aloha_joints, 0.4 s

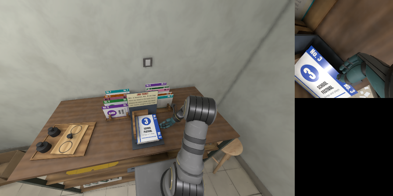R joints 20 29 -9 115 41 63 35, 400 -24 65, 1 96 -30, 0 -30 -96, 12, tips 12 27 104, 17 52 105, 3 52 105. Torso joints 576. Base. Camera 22 144 695, 73 -13 -67, -17 -99 0
[0.347, 0.505, -0.154, 1.999, 0.710, 1.097, 0.607, 0.15, 0.012, 0.027, 0.104, 0.017, 0.052, 0.105, 0.003, 0.052, 0.105, 0.576, 0.000, 0.000, 0.000]

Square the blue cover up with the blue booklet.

[0.297, 0.463, -0.128, 2.055, 0.722, 1.050, 0.645, 0.15, 0.012, 0.028, 0.104, 0.017, 0.052, 0.105, 0.003, 0.052, 0.105, 0.576, 0.000, 0.000, 0.000]
